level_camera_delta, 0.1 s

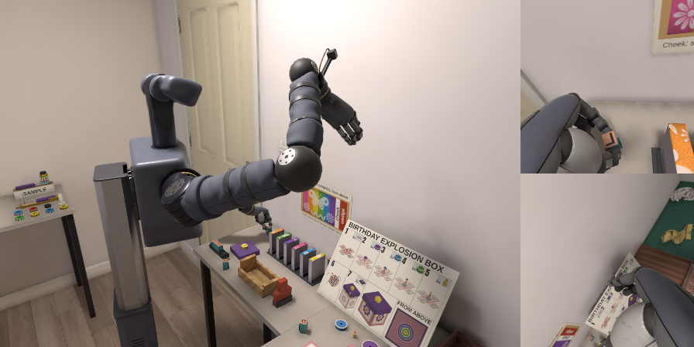R 231 253 1050, 17 68 72, 77 36 -53, 96, tips 15 -12 123, 21 106 124, 4 106 125, -13 107 122, -28 104 102. L 20 843 1501, 37 91 -19, -45 0 -89, 7, tips 15 -31 124, 16 -62 125, 7 -44 63, -10 -41 57, -22 -41 51. Camera 919, -1 35 94, 100 2 0

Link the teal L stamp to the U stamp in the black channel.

R500500500 L457486481500510500493t502484494i502517494m500499499r499499499l500500500
